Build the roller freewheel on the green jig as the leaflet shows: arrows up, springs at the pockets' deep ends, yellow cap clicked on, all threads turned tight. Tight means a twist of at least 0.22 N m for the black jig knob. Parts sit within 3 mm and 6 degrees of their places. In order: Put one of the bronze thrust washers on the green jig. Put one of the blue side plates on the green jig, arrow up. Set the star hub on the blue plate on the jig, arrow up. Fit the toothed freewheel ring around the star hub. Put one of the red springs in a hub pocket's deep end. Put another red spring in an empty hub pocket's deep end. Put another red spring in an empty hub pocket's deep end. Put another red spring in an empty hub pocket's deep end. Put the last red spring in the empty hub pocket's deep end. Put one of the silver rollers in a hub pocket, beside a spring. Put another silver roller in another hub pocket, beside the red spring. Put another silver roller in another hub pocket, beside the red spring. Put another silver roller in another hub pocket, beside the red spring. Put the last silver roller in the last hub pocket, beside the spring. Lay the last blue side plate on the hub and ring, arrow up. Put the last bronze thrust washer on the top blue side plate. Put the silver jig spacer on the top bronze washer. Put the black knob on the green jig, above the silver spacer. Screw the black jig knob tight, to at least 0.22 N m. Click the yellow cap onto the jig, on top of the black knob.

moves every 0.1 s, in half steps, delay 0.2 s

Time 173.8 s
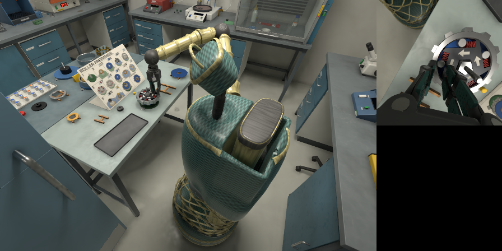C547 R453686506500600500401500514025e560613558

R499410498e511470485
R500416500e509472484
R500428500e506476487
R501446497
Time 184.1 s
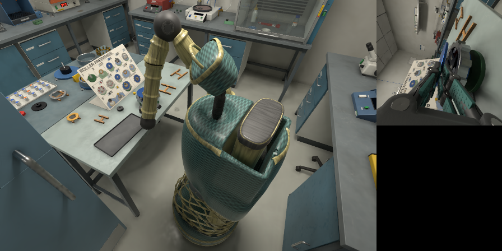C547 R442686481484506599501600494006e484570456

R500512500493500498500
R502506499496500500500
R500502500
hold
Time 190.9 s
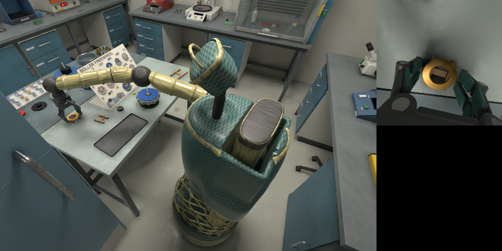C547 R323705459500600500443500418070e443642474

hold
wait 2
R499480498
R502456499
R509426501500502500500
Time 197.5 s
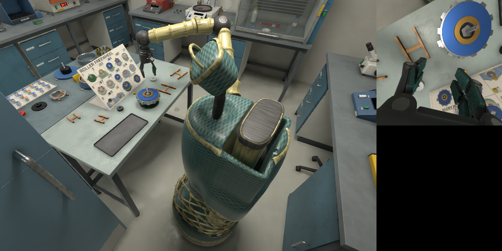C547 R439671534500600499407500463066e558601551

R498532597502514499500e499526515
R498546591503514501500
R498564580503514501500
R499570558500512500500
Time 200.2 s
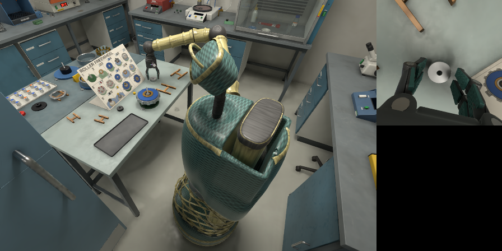C547 R438703571500600500401500483066e555616559

hold
hold
R499498498500500500477
hold
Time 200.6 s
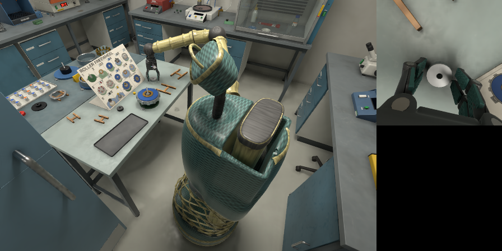C547 R438706571500600500401500483066e555618560

hold
hold
hold
hold
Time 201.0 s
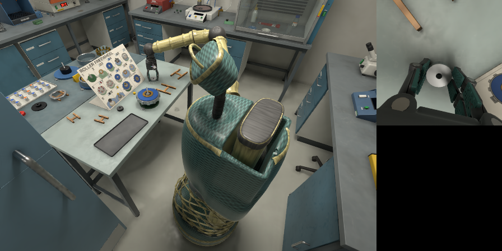C547 R438706571500600500401500483052e555618560

R499478498
R500454494
R500428477e509476490
R500416455e511468485
R500420432e508462482
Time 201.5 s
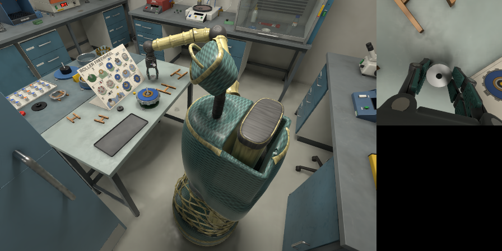C547 R438697569500600500401500483052e556615559

R499434413e503460480
R499448400e499462479
R499458396e497464480
R501466395e492466479
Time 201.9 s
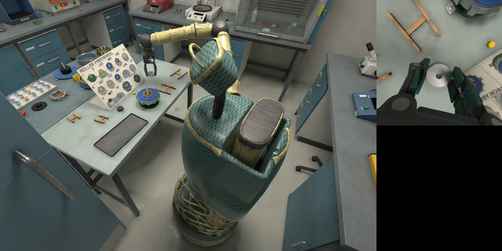C547 R438683551500600500401500483052e558606554

R499472391e487466477
R499474391e484466476
R498474394e482466475
R499476402e481470477
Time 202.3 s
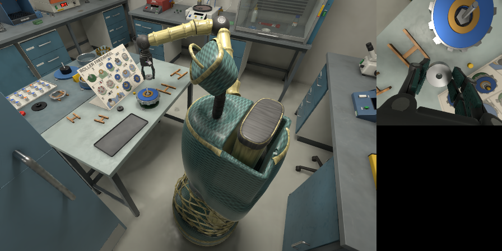C547 R438677531500600501401500483052e556600551

R499482417e481474479
R499486441e485480484
R498490462e490488491
R499496481e494496496
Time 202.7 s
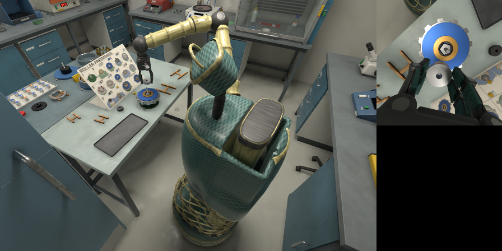C547 R438672512500600501401500483052e553593545

R500500494
hold
hold
R503500484
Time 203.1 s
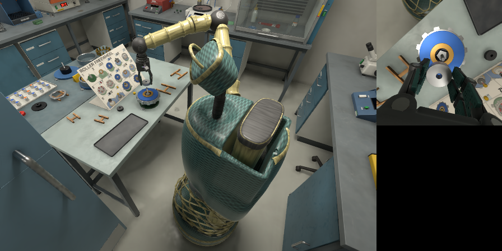C547 R438671508500600500401500483052e551592544

R506502470
R506504464
R505506468
R502510482
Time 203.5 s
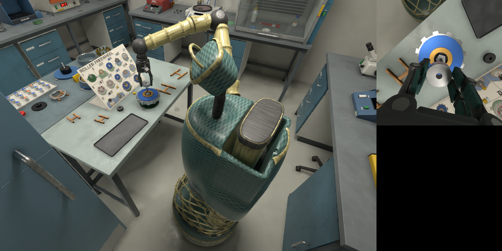C547 R439672504500600500401500483052e551591543

R500514494e493506505
R499520498e492512507
R500528500e494510507
R500540500e490512508
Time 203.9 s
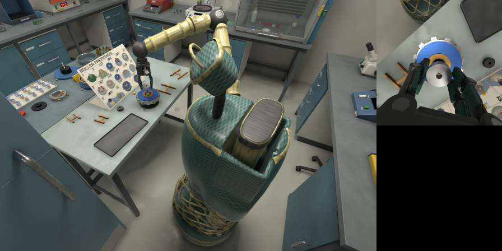C547 R439675501500600500401500483052e549590542

R499546498e488512509
R499538498e489510506
R499524498e493508505
R502510499
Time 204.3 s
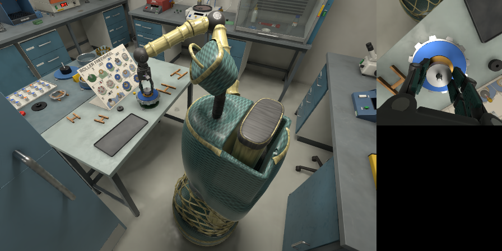C547 R439684501500600500401500483052e547593544

hold
hold
hold
R499500498500500500511
hold
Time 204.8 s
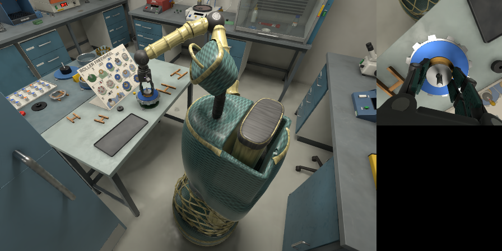C547 R439686501500600500401500483052e546594545

hold
hold
R500490500
R500472500
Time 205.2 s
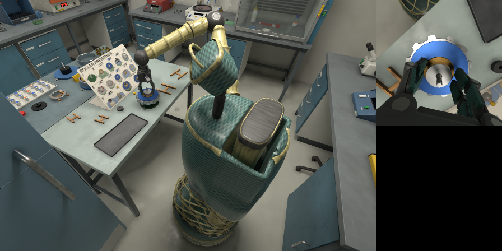C547 R439686500500600500401500483063e546594545

R497452499500496500500
R494436496500488500500e508490493
R481432490502480499500e495490491
R461442483502472499500
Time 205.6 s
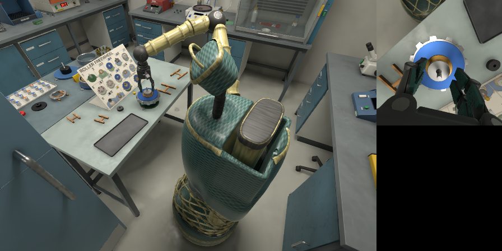C547 R439678500500600500402500481063e548592543

R439464474500466500492
R423492467500462500500e422506485
R416518465500462500500e407516486
R411536463500466500500e402522484
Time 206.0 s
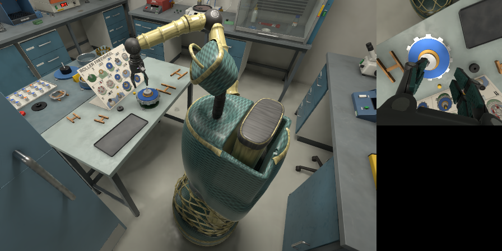C547 R429668496500600500409500460056e542589541

R410548461500466500500e401528482
R413556462501466502500e405534480
R419560467501468502500e410538483
R427562470501470502500e419540484
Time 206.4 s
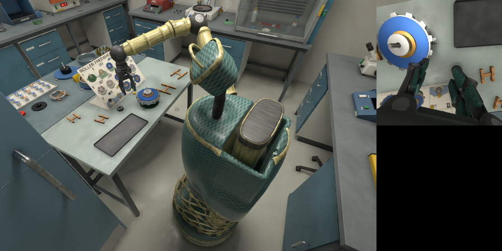C547 R410676488501600500423501437055e521594537

R439562474501474502500e433538487
R456558480499480503500e450534491
R474550488499484503500e467528498
R490538495501490502500e482522503
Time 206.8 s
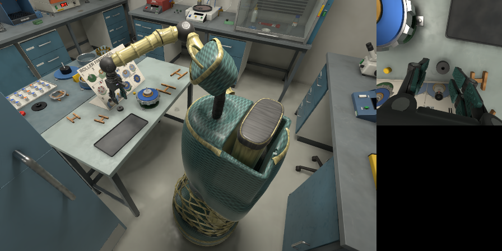C547 R395689482501600500438501422055e503602533

R496522500501496502500
R500508500500498500500
hold
hold
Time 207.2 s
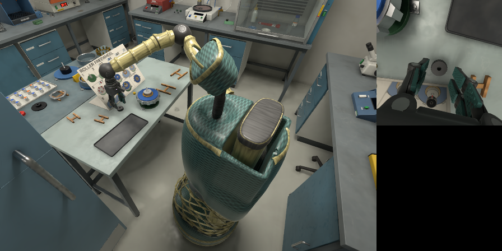C547 R393696481500600500443500418055e498607533

R500500500
hold
hold
R500500500
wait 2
R500514500
R500528500
R498534501
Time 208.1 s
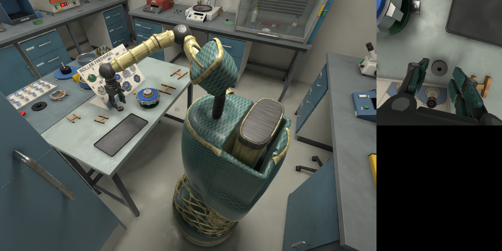C547 R393696481500600500443500418055e497607533

R499532498
R501528497e493516505
R499522498
R500512500
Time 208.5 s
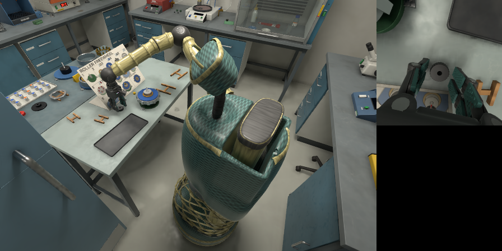C547 R393704481500600500443500418055e496609533

R500502500
hold
R500500500500500500474
hold
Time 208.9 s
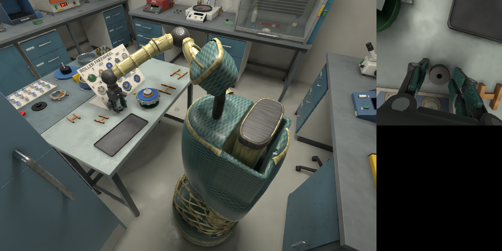C547 R393706481500600500443500418055e495611533

hold
hold
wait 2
R500480500500498500500
R503462501500494500500
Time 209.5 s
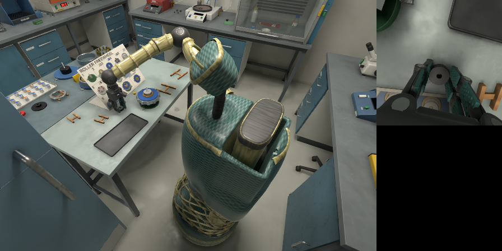C547 R393706481500600500443500418039e495611533

R512440504501484502500e524482506
R522430509500474500500e535484514
R537428518500468500500e549482522
R552434523500466500500e560484529
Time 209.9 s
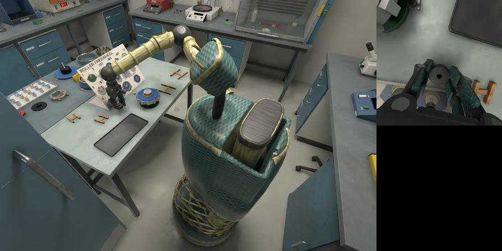C547 R394699481500600500448500414039e498608534

R564444527500464500500e566490533
R569454530501462497500e571496535
R573462534501462497500e574502536
R575466534499464498500e578504537
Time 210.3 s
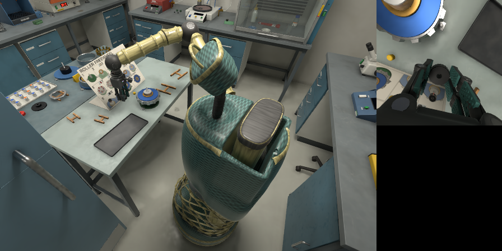C547 R404684486499600500472500404039e511605540

R575468534499464498500e577506535
R570470533501466497500e571510531
R560476529501472497500
R549480522502476499500
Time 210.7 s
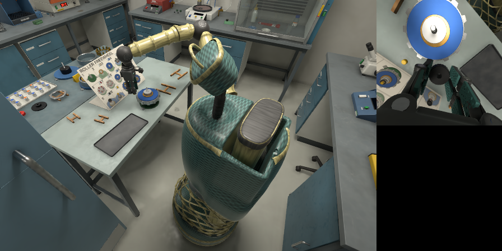C547 R420676494499600500499500400039e528606548

R533486513500484500500
R520492507499490498500
R510496505
hold
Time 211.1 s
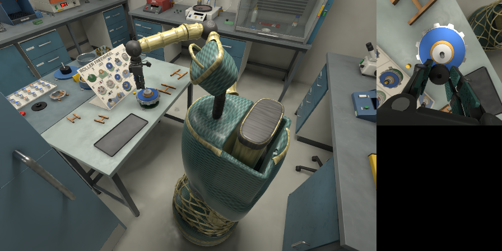C547 R431672499499600500517500401039e540607552

hold
hold
hold
hold
